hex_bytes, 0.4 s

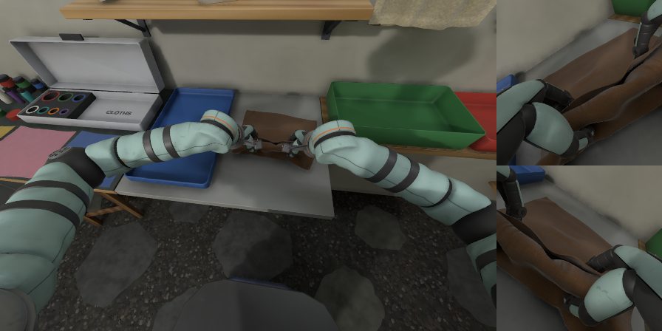R 108 435 333, -29 96 5, 16 0 99, 31, tips 15 32 101, 17 75 108, 3 76 105. L 2 431 349, 30 95 -4, -15 1 -99, 12, tips 15 -34 101, 18 -56 104, 3 -61 104. Base. Head 9 41. Camera 456, -3 83 55, 100 4 0

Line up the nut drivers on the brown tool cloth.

7FF805804800800800CC57F179E84480A82A7ED8007F27FF7FF7FB804800800800F7B7F58788437FF7BA8187FE802807800800800800800
